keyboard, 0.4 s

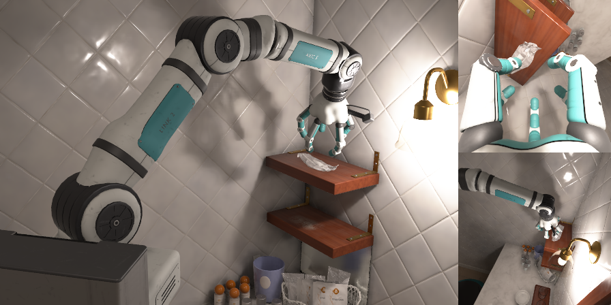R 251 341 1336, -7 88 47, -98 2 -17, 80, tips 0 -48 147, 46 -15 147, 28 39 147, -28 39 147, -46 -15 146. Camera 1750, 0 27 96, 100 -1 0

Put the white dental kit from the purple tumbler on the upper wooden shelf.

> a35 r17 s11
